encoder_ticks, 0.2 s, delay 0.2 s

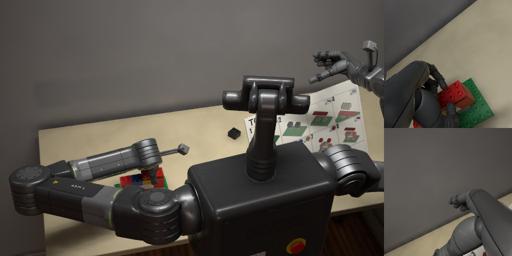R joints 14 57 48 136 81 -86 87, 370 -336 383, 51 74 -43, 82 -57 -1, 96, tips 15 -12 123, 21 106 124, 4 106 125, -13 107 122, -28 104 102. L joints 81 53 -94 134 38 -75 83, 400 136 72, -1 -7 -100, -99 11 1, 16, tips 18 -25 106, 17 -68 107, 6 -45 63, -10 -42 56, -22 -42 51. Torso joints 249. Base. Camera -701 433 1297, 69 -26 -67, -33 -94 3
2204,2695,2592,3598,2971,1067,3041,96,15,-12,123,21,106,124,4,106,125,-13,107,122,-28,104,102,2970,2650,983,3575,2483,1198,2996,16,18,-25,106,17,-68,107,6,-45,63,-10,-42,56,-22,-42,51,249,0,0,2048

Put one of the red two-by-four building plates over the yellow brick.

2204,2695,2592,3598,2971,1068,3041,96,15,-12,123,21,106,124,4,106,125,-13,107,122,-28,104,102,2963,2649,980,3571,2474,1202,2998,1,17,-31,104,18,-61,105,6,-44,63,-10,-43,56,-21,-42,51,249,0,0,2048
